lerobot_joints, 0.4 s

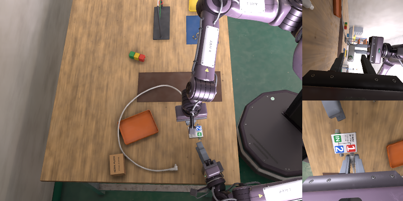R joints 115 32 -122 87 -73 21 85, 545 -201 850, 0 -1 -100, 85 -53 0, 12. L joints 69 11 -93 41 -12 75 146, 584 -99 850, -28 -96 0, 0 0 100, 46. Torso joints 602. Camera 846 140 2024, -18 -39 -90, -80 59 -10
{"right_j1.pos": 114.8, "right_j2.pos": 32.0, "right_j3.pos": -122.1, "right_j4.pos": 87.5, "right_j5.pos": -72.6, "right_j6.pos": 21.0, "right_j7.pos": 84.6, "right_grip.pos": 11, "left_j1.pos": 68.7, "left_j2.pos": 10.8, "left_j3.pos": -92.8, "left_j4.pos": 40.8, "left_j5.pos": -11.8, "left_j6.pos": 74.6, "left_j7.pos": 146.4, "left_grip.pos": 41, "t1.pos": 602.1}

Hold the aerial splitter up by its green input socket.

{"right_j1.pos": 114.8, "right_j2.pos": 32.0, "right_j3.pos": -122.1, "right_j4.pos": 87.5, "right_j5.pos": -72.6, "right_j6.pos": 21.0, "right_j7.pos": 84.6, "right_grip.pos": 0, "left_j1.pos": 68.0, "left_j2.pos": 6.0, "left_j3.pos": -92.4, "left_j4.pos": 38.9, "left_j5.pos": -12.3, "left_j6.pos": 72.1, "left_j7.pos": 145.9, "left_grip.pos": 32, "t1.pos": 602.1}
